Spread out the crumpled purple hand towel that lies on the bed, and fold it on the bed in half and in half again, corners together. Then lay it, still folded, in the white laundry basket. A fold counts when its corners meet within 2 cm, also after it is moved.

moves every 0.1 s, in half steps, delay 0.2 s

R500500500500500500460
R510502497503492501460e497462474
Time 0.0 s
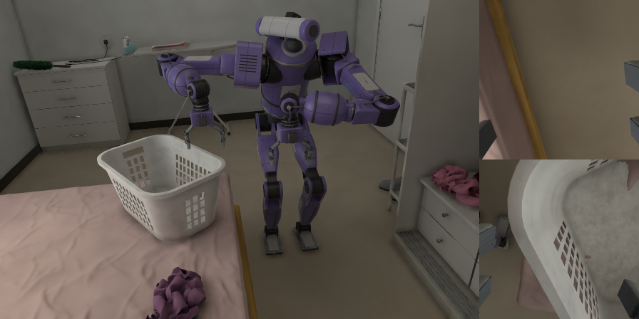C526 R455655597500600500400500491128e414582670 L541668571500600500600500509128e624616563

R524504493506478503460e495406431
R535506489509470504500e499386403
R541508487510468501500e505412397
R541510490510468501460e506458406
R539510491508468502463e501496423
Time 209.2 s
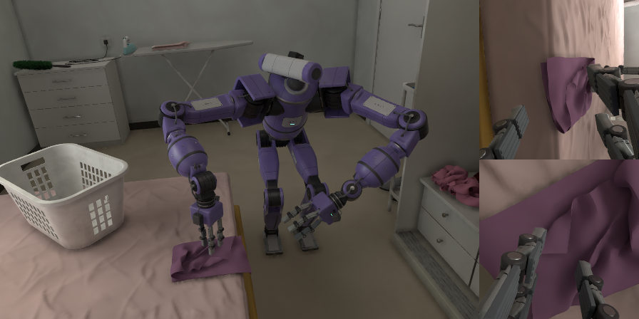C526 R460714512498600498420500560040e428615581 L537706515415546477458412479070e653632562

R499506487501536497500
R497508488501536497500
R497508488502536499500
R497510488502534499500
R498516489500526500500
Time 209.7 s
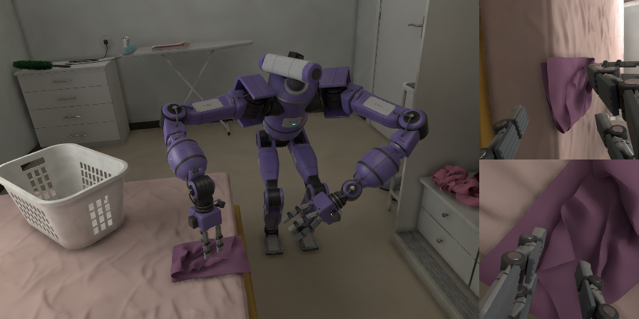C526 R459716508499600500445500584040e430616577 L537706515415546477458412479070e653632562

R497524495500516500500
R499534498500508500500
R500542500
R500544500
R500540500
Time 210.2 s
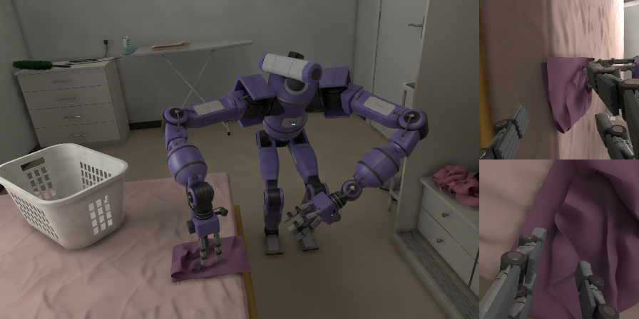C526 R459723506500600500461500592040e432620574 L537706515415546477458412479070e653632562

R500524500
R500508500
hold
hold
R500502500500500500474
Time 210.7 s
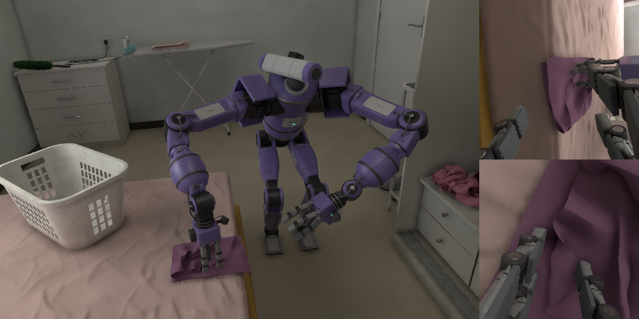C526 R459729506500600500461500592040e433623573 L537706515415546477458412480070e653632562

hold
hold
hold
hold
hold
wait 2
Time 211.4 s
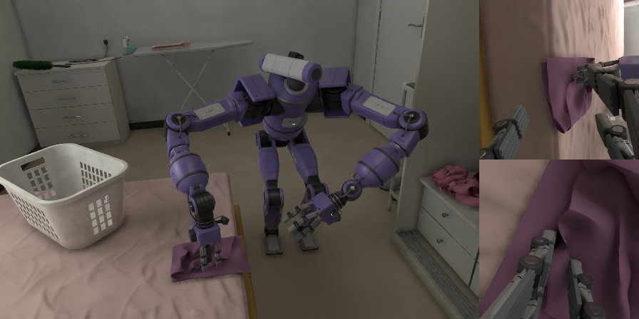C526 R458730506500600500461500592014e433623573 L537707515415546477458412479070e653632562

R500500500500500500493
R500502500500500500493
R500504500500500500493
hold
R502500499
R504488500500500500495
R509476499
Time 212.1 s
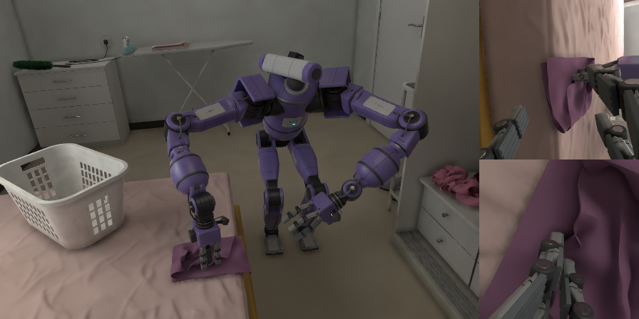C526 R459730506500600500461500592005e433623573 L537706515415546477458412479070e653632562

R512470497
R517472497500498500500
R526484497500486500500
R535494496500474500500e512496484
R541500495500470500500
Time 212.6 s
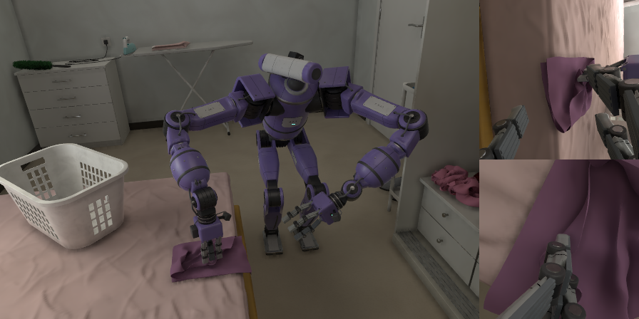C526 R462724506500600500459500591000e433621573 L537706515415546477458412479070e653632562

R541500495500470500500
R542502496500470500500
R539502496500472500500
R524502498500482500500
hold
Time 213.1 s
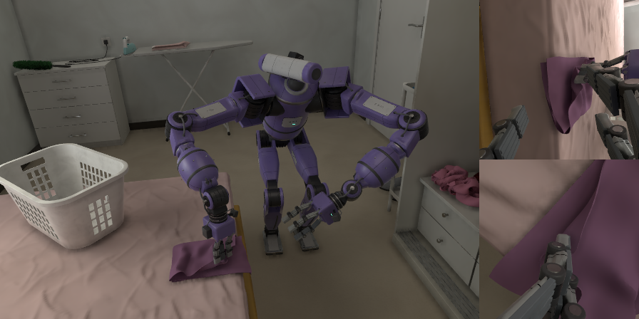C526 R473724505500600500435500576000e436622569 L537706515415546477458412479070e653632562

hold
hold
hold
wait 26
R508500498500498500500
R516502495500494500500
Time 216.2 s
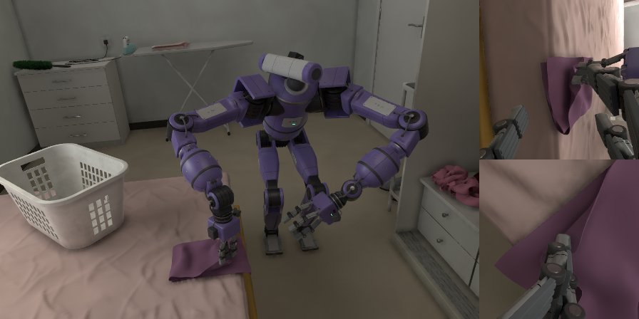C526 R475724505500600500432500573000e437622569 L537706515415546477458412479070e653632562

R519502496500492500500
R519502496500492500500
R519502496500494500500
R519502496500494500500
R516502495500494500500
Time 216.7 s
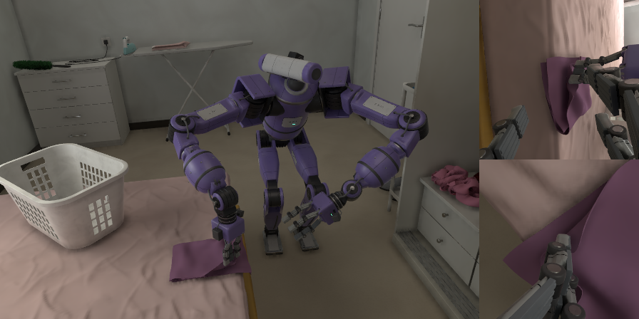C526 R479724503500600500427500569000e439624566 L537706515415546477458412479070e653632562

R516502495500494500500
R510502497500496500500
hold
R500500500
hold
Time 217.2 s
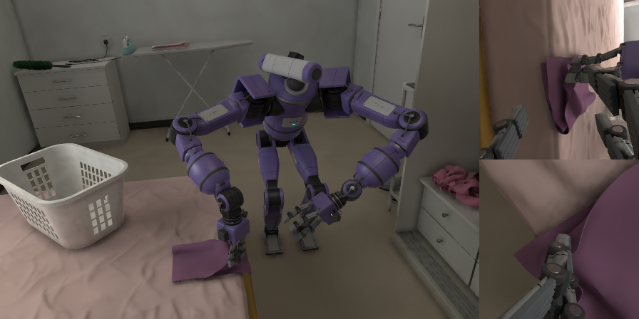C526 R483725503500600500425500566000e440625565 L537706515415546477458412479070e653632562

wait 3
R498508504
R496516505
R496520505
R496520505500500500516
hold
R501504502
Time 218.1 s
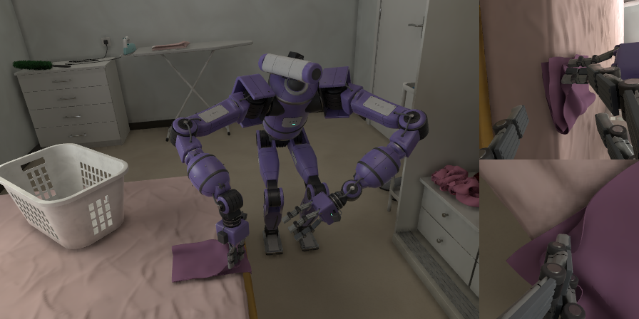C526 R482729504500600500425500566000e440626565 L537707515415546477458412479070e653632562

hold
hold
hold
R500500500500500500530
R505498497
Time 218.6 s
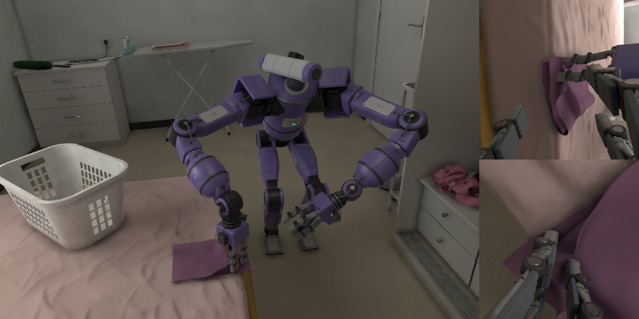C526 R482729504500600500425500566016e440627565 L537706515415546477458412479070e653632562

R512498493
R519498489
R521498488
R521498488
R521500488e518500483
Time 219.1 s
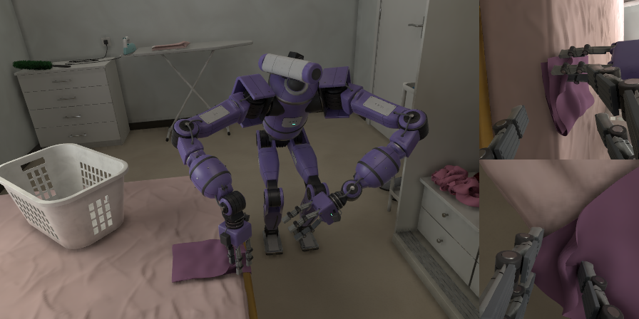C526 R485729502500600500425500566046e442628563 L537707515415546477458412479070e653632562

R522500487
R522498487
R522500487
R524500486
R527500487
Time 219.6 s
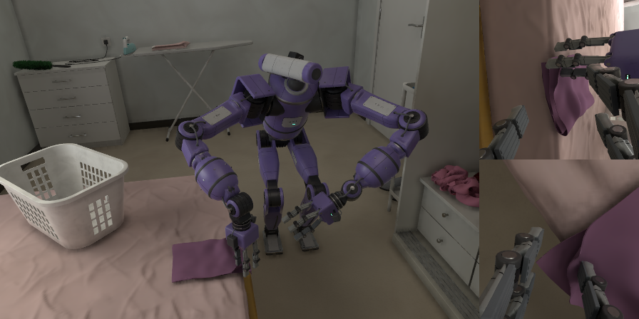C526 R491729498500600500425500566046e447629559 L537706515415546477458412479070e653632562

R528502488
R527502487
R527498487
R522486490
R518472494
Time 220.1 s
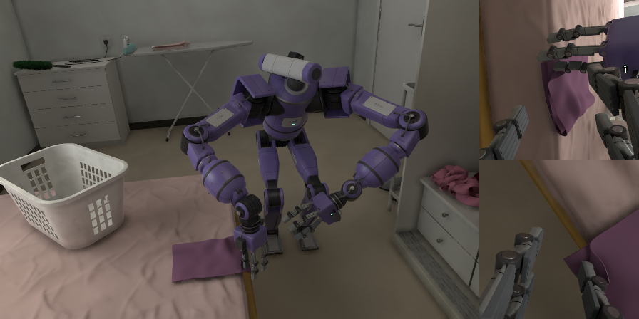C526 R499729495500600500425500566046e452631555 L537707515415546477458412479070e653632562

R511454498
R503440501500498500500
R493438509497492499500e481462511
R479444519496486500500
R465450532494478501500
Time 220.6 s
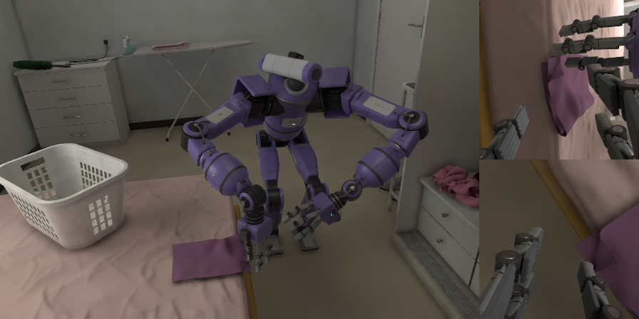C526 R501716495500600499423500564046e450624556 L537707515415546477458412479070e653632562

R454456543492470502500
R448458546491466501500
R448458546491464501500
R448458546491466501500
R452462544492468502500
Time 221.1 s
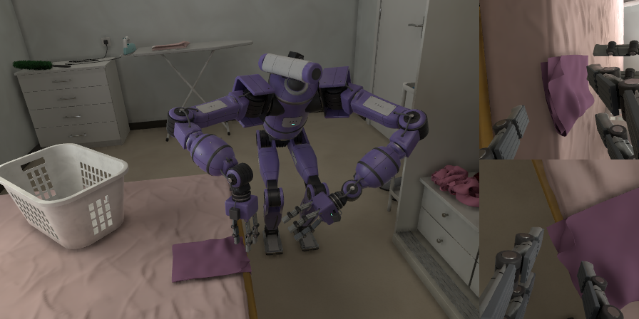C526 R489703506500600490408504540046e435614571 L537706515415546477458412479070e653632562

R470476527497480502500
hold
R502502499500500500500
hold
R500500500
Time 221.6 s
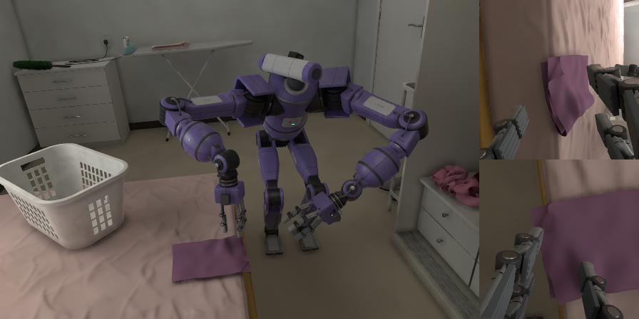C526 R482698512501599486403505525046e429609581 L537707515415546477458412479070e653632562

R499506498502500499460
R493530495507502500460
R487556494513504502460
R486568492514504501500
R486568492512504500460e520526467
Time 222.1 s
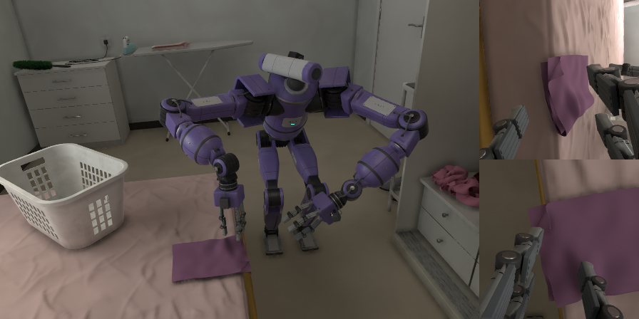C526 R480704511500600491404503527041e430612578 L537706515415546477458412479070e653632562

R486564492510502501500
R490560494508502502500
R496554498
R500548500
R502542499
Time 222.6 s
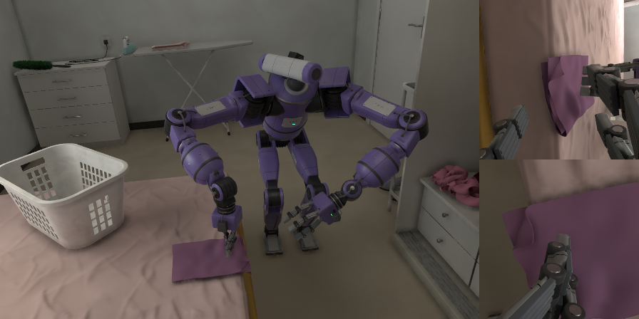C526 R478721509500600500404500529000e435620570 L537707515415546477458412479070e653632562

R503538498500500500500
R513524495
R517510490
R521500485
R523500484
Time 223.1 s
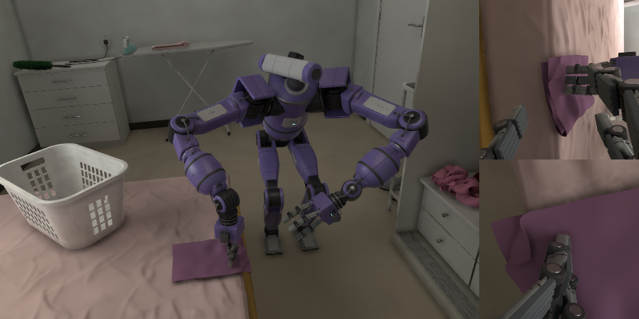C526 R480730508500600500404500529000e438625567 L537706515415546477458412479070e653632562

R523500484
R522500487e516500484
R522500487
R524500486
R521502485
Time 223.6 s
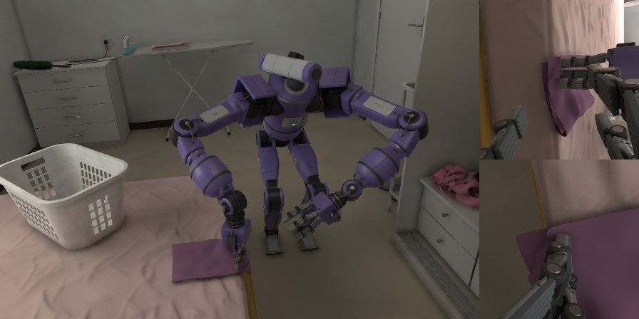C526 R486729504500600500404500529000e442626563 L537706515415546477458412479070e653632562

R521504485
R522508487
R521510488
R519512489
R515518486
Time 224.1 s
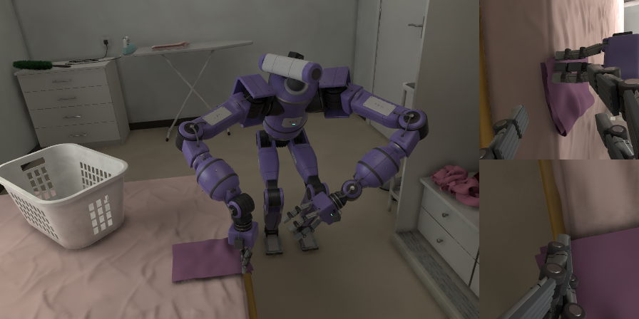C526 R492731501500600500404499529000e447629559 L537706515415546477458412480070e653632562

R511526487
R505532488
R497532490
R490526492
R490506494
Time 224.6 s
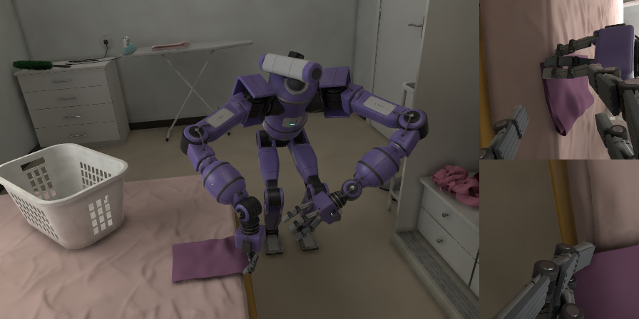C526 R498734498500600499404500529000e451632556 L537706515415546476458412480070e653632562

R498482497
R506462494
R510450497e496470500
R499442505497496499500
R482440517496492500500
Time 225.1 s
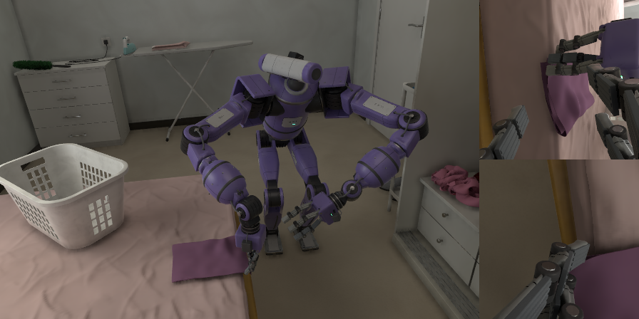C526 R498728496500600500404500529000e451629556 L537706515415546477458412479070e653632562

R469438530493488500500
R461436537491486501500
R458432539490484499500
R459432540490484499500
R457434541491486501500
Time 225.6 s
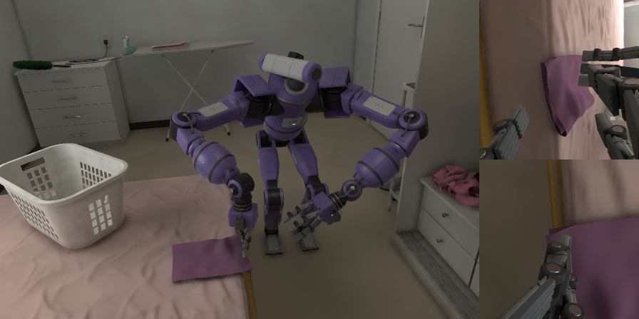C526 R490710504500600492402502518000e437617568 L537706515415546477458412479070e653632562

R459440538494486501500
R475464521497490499500
R492490507
hold
hold
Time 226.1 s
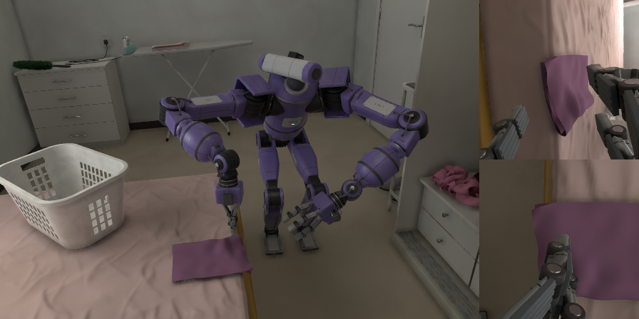C526 R482698512501599486400503508000e429609581 L537706515415546477458412480070e653632562

hold
R500500500
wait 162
R468476516505492504540 L493512492502496503510
R434452534510484506540 L487524486505494509500
R419442540513482506540 L483528487506494510500
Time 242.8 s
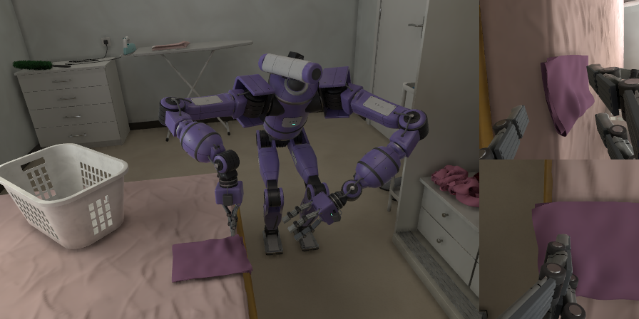C526 R481698512501599487400502507000e428608582 L537707514414546476458412479070e652634562

R419444540515480505540 L483528487506494510500
R419444540515480505540 L485530486506492510500
R419444540513482506540 L485528486506492510500
R419444540514482508540 L486528485506492510500
R419444540516480507536 L486528485506492510500
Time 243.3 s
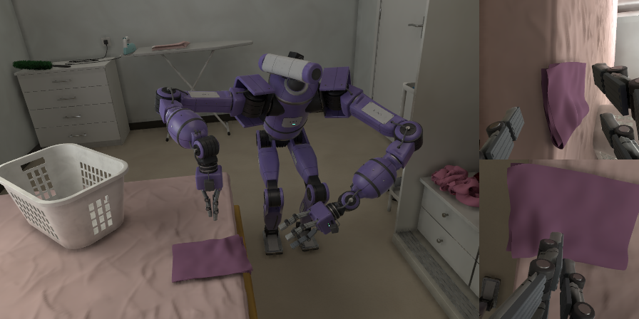C526 R460682523497600498401497490024e422601598 L533715511412540474468410471080e649647563

R419446540516480507500 L485530486506492510500e480540505
R419444540514480508500 L484528484506492510500e477538504
R419444540514480508500e493492536 L485528486506494510500
R420446542516482507500e494496534 L485528486506492510500
R421454544515482505500e495494535 L484528484506492510500
